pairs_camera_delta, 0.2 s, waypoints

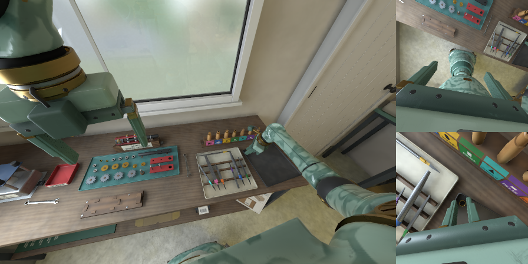R 289 109 762, -29 53 80, 50 -62 60, 22. L -162 28 240, 1 68 73, 95 -23 21, 110. Base. Camera 1349, 0 -69 -73

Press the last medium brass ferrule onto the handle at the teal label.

R: position x=+0 y=+0 z=+0 grip=-22 | L: position x=+0 y=+0 z=+0
